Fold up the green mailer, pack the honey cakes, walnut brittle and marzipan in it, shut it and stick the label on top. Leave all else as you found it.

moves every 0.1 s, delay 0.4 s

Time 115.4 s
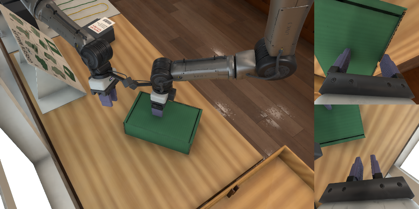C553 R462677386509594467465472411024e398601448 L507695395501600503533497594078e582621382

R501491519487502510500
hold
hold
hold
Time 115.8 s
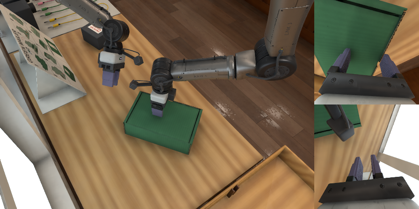C553 R461669400481575436473434430024e405601468 L507695395501600503533497594078e582621382

hold
hold
R499499501
hold
R500500501
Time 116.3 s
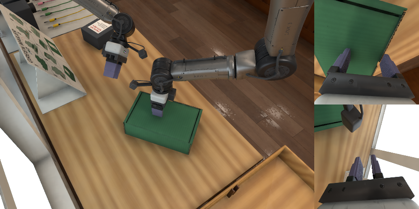C553 R461667405474565429478424439024e408601473 L507695395501600503533497594078e582621382

R500500501
hold
L501501502
L503481502500500500500
L507456503498498501460
L521454500497491501460
L537467496498483500460
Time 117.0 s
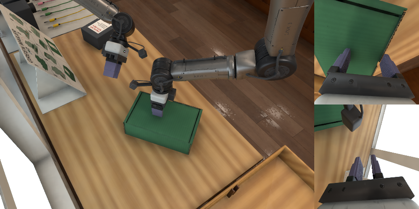C553 R461667405474565429478424439024e408600473 L507695395501600503533497594078e582621382

L547477494499478500500
L550481493500476500500
L551483493500475500462
L551483492500476500500
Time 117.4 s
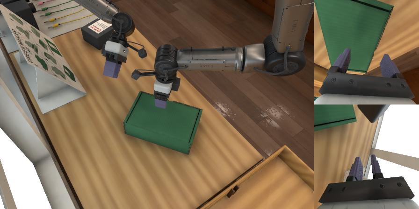C553 R461667405474565429478424439024e408600473 L511681395500600500528500596078e590618385

L550483493499476500500
L549483493499476500500e540459500
L550484493500476500500e539456495
L550484492500476500500e537456481
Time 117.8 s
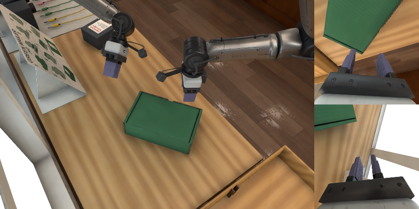C553 R461667405474565429478424439024e408600473 L532672392500600500493500600050e611605389

L550483493500476499500e535457464
L548483493500477499500e530459454
L532489495500484500500e518472466
L512496498e506489486
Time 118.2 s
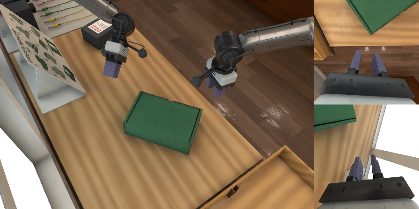C553 R461667405474565429478424439024e408600473 L551666390500600500462500592030e629587388

Le501499498
hold
hold
B499499495
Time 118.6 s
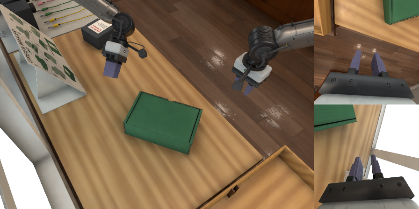C553 R461667405474565429478424439024e408600473 L573658386500600500432500573030e642570373

B498496484
B498493470
B497490457
B496487447
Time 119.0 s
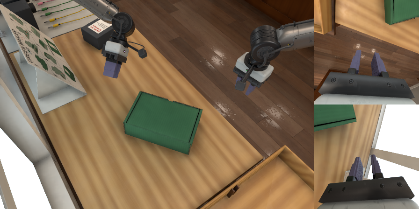C553 R461667405474565429478424439024e408600473 L573658386500600500431500572030e642570372

B495485438
B495483431
B497482427
B498481425
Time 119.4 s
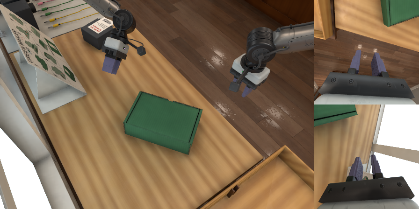C553 R459667412468565431473424441024e412600484 L569658384500600500437500578030e637570364

B499482426
B500483430
B500484437
B501486445
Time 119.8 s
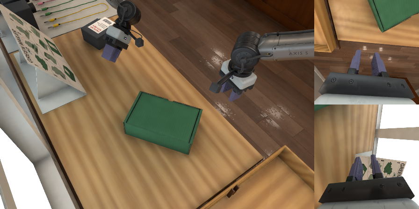C553 R456667429455565439462424447024e425600509 L558658379500600500454500589030e620570346

B502489455
B501492467
B501496481
hold
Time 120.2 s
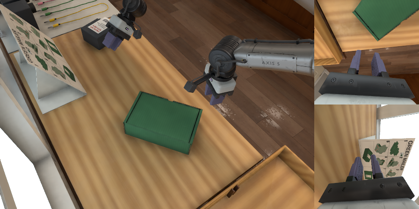C553 R455667446443565450452424457024e442600531 L545658376500600500474500597030e598570330

hold
hold
hold
hold
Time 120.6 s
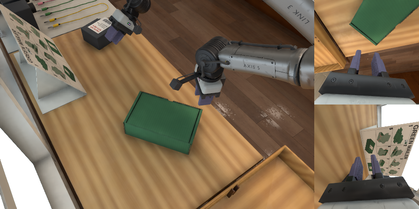C553 R456667454438565456447424462024e451600540 L537658375500600500485500599030e586570324

hold
hold
R500503500e500503500 L500503500e500503500
R500511500e500511500 L500511500e500511500
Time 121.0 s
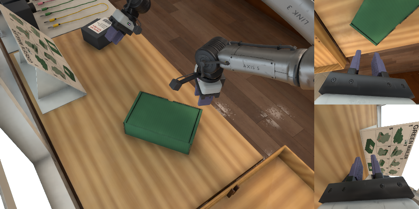C553 R456667454438565456447424462024e451600539 L537658375500600500484500599030e586570324

R500519500e500519500 L500519500e500519500
R500523500e500522500 L500523500e500523501
R500525500e501522499 L500525500e500523501
R500523500e501521499 L500523500e500522501
R500518500e499520501 L500518500e500519499
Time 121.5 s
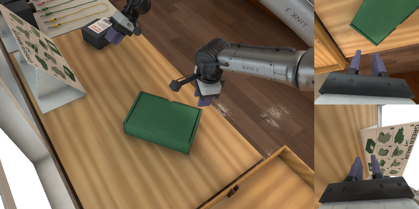C553 R456669454438565456447424462024e451602539 L537660375500600500485500599030e586572324

R500509500e499514502 L500509500e500512498
hold
L500500500
hold
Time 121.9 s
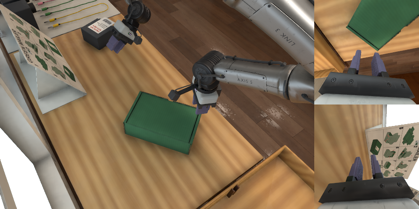C553 R456679454438565456447424462024e451612539 L537671375500600500484500599030e586582324

hold
R498501522497498503500
R497501544494496506500
R497501557493496508500
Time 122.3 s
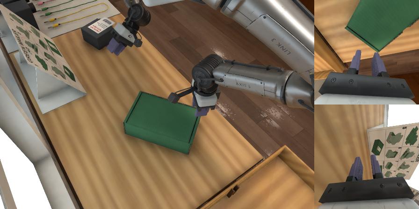C553 R456682454438565456447424462024e451616540 L537673375500600500485500599030e586585324

R497501554493496508500e495472522
R497501552493495507500e494476517
R496501553493495508500
R497501554493496508500
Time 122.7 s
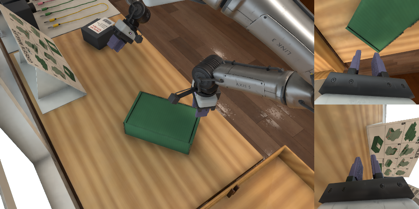C553 R455682463437560452452420464024e451610545 L537673375500600500485500599030e586585324

R498501553493496507500
R498501552493496507500
R497501552493496508500
R497501553493496508500
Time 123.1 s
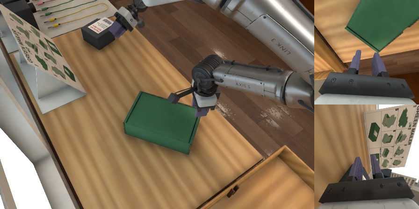C553 R454682483434549442462413469024e449599554 L537673375500600500485500599030e586585324

R497501553493496508500
R497504552493496508500
R496510547493497507500
R492525527495498505500
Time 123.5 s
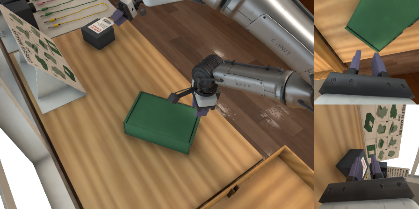C553 R453683510434532433476405478024e450595557 L537673375500600500485500599030e586585324

R489537506
R491528496499501501500
R496511497500501501500
hold
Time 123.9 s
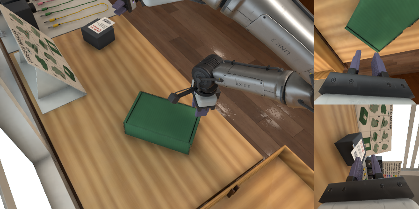C553 R452684532436517425488401488024e456600555 L537673375500600500485500599030e586585324

hold
L500500499
hold
R500500499
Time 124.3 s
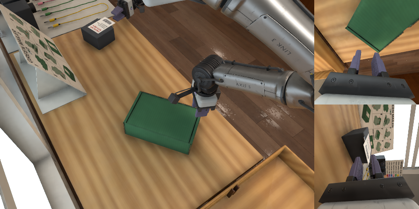C553 R449695534436514424491401490024e461612546 L537673374500600500485500599030e586585324

hold
hold
hold
R492502491
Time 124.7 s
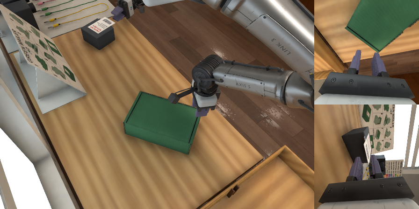C553 R449695534436514424491401489024e461612546 L537673375500600500485500599030e586585324

R485504482
R483504480e485500496
R487503484500500500476
R492502491
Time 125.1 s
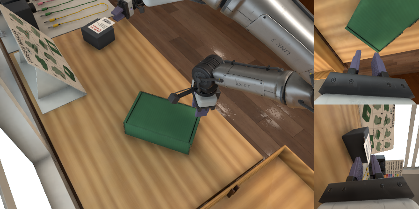C553 R449695534436514425491401489024e461612546 L537673375500600500485500599030e586585324

hold
R500500500
hold
hold
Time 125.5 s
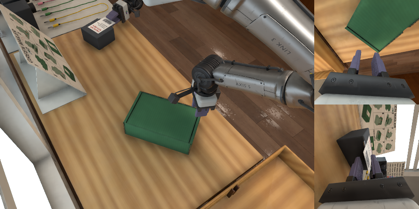C553 R443696526436514425491401490024e456611545 L537673375500600500485500599030e586585324

hold
hold
R500502501
R501493502
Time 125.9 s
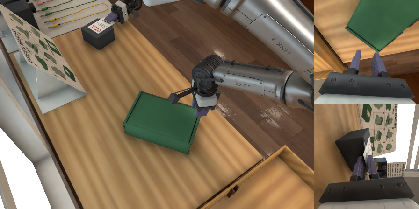C553 R442696525436514425491401490008e455611545 L537673375500600500485500599030e586585324

R503481503
R504470505
R505464505
R507460498
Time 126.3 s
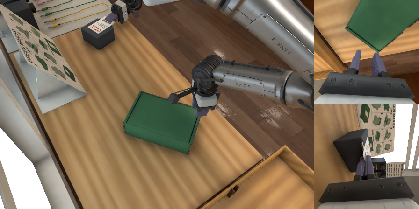C553 R442695525436512424492401491001e455611545 L537673375500600500485500599030e586585324

R511460489500499500500
R517471472500497500500
R523484456499496500500
R526494448499496500500
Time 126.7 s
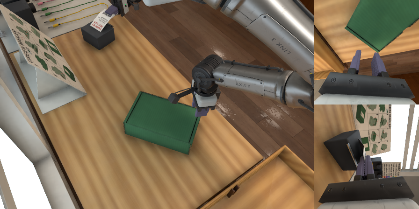C553 R443684527436514425491401489000e451599554 L537673375500600500485500599030e586585324

R527499447499495500500
R526500447500495500500
R526501446500496500500e503521488
R526501446500496500500
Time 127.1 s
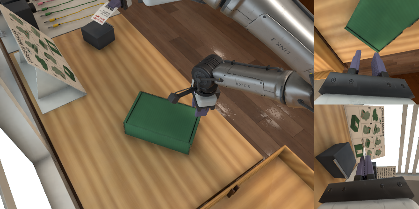C553 R450671515438514423491401489000e448590559 L537673375500600500485500599030e586585324

R525500447500495500500
R526500448500495500500
R526500448500495500500
R526500447500496500500
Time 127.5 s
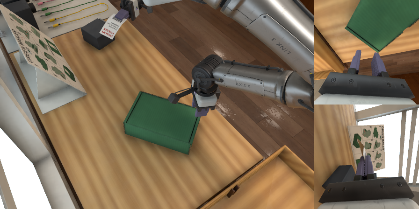C553 R460671495442514420491401488000e450597555 L537673375500600500485500599030e586585324

R525500447500496500500
R526501447500495500500e512528474
R526501448500495500500e512528471
R525500448500496500500
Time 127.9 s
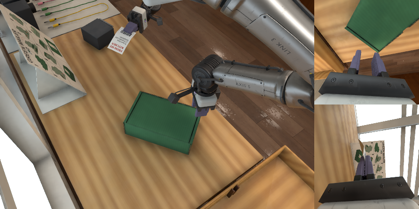C553 R472671469448514416493401488000e454607548 L537673375500600500485500599030e586585324

R526500448500496499500
R526500448500495500500 L500500500
R525500448500495500500
R525500448500496500500
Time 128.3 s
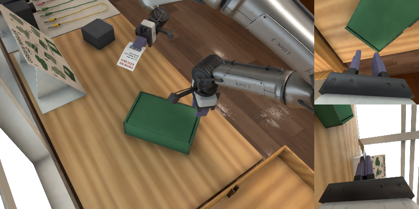C553 R483671446453514413494401488000e460620537 L537673375500600500485500599030e586585324

R526500448500496500500e519519460
R525502448500496499500
R523505450500496499500
R518515464501497500500
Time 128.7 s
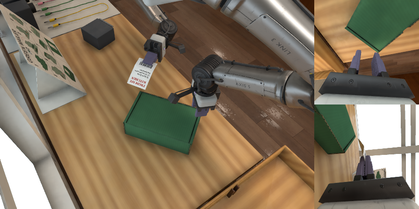C553 R494671423459514410495401488000e468630523 L537673375500600500485500599030e586585324

R511523479501498500500
R504517492
R500506498500499500500
hold
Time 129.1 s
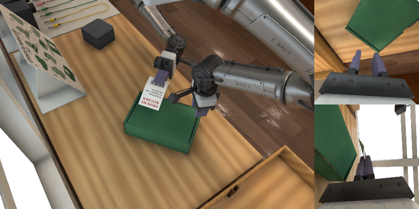C553 R505672400464513408495401488000e477637505 L537673374500600500485500599030e586585324

hold
hold
hold
R501500500
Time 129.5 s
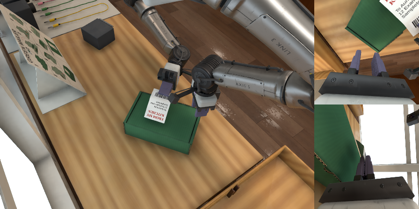C553 R508679394466514407495401487000e479639497 L537673375500600500485500599030e586585324

R501500501
hold
hold
hold
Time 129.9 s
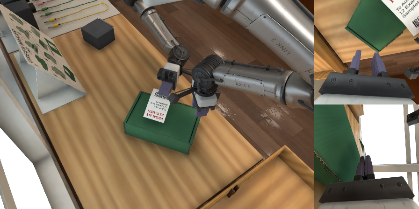C553 R508679394466514407495401487000e479639497 L537673375500600500485500599030e586585324

R499509498 L478506501e486522497
R499518497 L455512502500499500500e476541501
R497520498 L444515501
R500518501 L447515502
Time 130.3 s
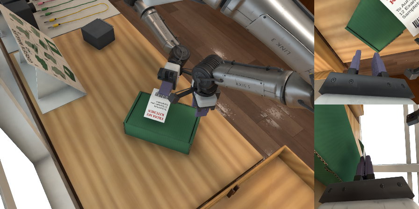C553 R508679395466514407495401487000e479639498 L537673375500600500485500599030e586585324

R502515502 L449517502e476542522
R500512502 L451520502500499500500e476538523
R500510501 L468527503
R501507500 L485532503
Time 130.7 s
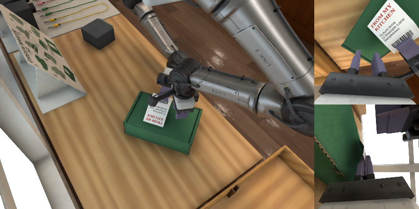C553 R508686394466514407495401487000e479640494 L519678375500600500484500599030e578599325

R501502500 L497527502
R500498500500500500512 L500518501
R500497500 L500509501
L500505500
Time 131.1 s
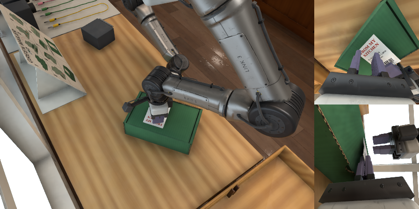C553 R508691395466514407495401487000e480640491 L502689377500600500483500599030e568615334

R500499501500500500500
hold
hold
R500500502
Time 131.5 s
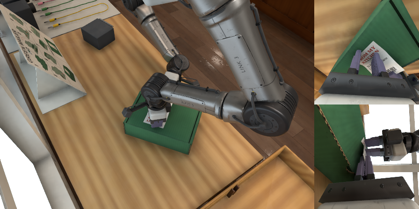C553 R508690394466514407495401487000e480640491 L501694377501600501483499599030e566618337

R503498509
R506496517
R506495522
R503493524 L500502500
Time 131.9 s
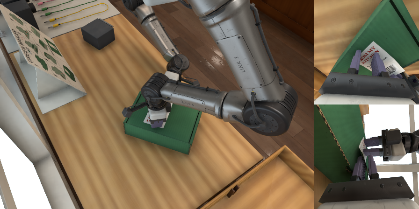C553 R508690394466514407495401487013e480640491 L501695377500600500483500599030e566618337

R496483534 L501497502
R489473545 L502493506
R483468550 L506494518
R482469546 L510500527
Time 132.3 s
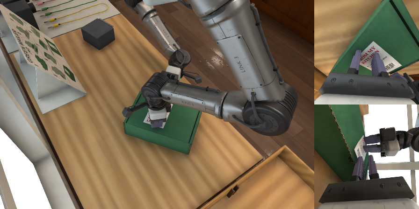C553 R510688402466514407495401487013e480639496 L501695377500600499483501599030e566618337

R489480528 L508506520
R496493509 L503509507
L500506497
L500502498
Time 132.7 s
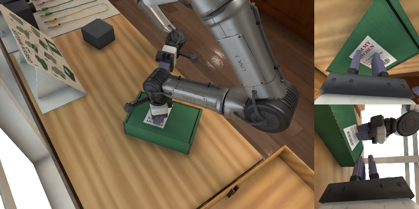C553 R505677421466515407495401486013e473634515 L503693382500600500483500599030e567618339

L500498500
L502494504
L506494516
L510499526
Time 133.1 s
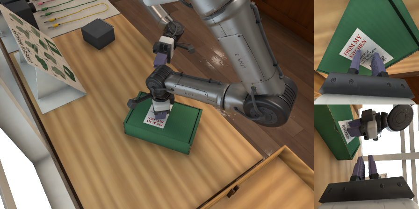C553 R503674425466514407495401487013e470630522 L505695386500600500483500599030e568619344

L507506520
L502509507
hold
hold
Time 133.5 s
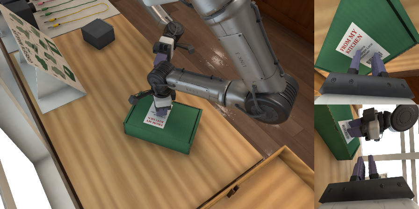C553 R503674425466514407495401487013e470630522 L506693390500600500483500599030e569619346

hold
R497497502500500500540e495500502 L502480499
R495493504500500500540e493498505 L507459499500500500540
R494492505500500500540e493496507 L521459498
R495493506500500500540 L534471497
